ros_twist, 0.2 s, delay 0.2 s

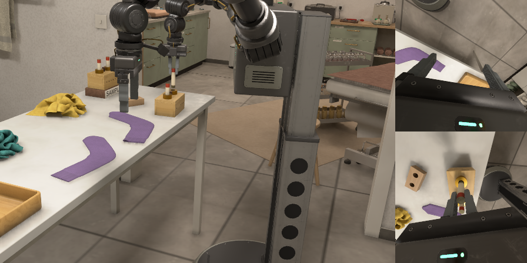R 394 -402 179, 0 0 -100, -100 -1 0, 17. L 407 467 284, 0 0 -100, 0 100 0, 110. Base. Camera 174 1539 601, 5 -94 -34, -100 -7 5

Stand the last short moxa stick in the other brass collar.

right_twist: {linear: {x: 0.000, y: 0.005, z: -0.043}, angular: {x: 0.00, y: 0.00, z: 0.00}}
right_gripper: {position: 0.011}
left_twist: {linear: {x: 0.000, y: 0.000, z: 0.000}, angular: {x: 0.00, y: 0.00, z: 0.00}}
left_gripper: {position: 0.110}
cmd_vel: {linear: {x: 0.000, y: 0.000}, angular: {z: 0.00}}
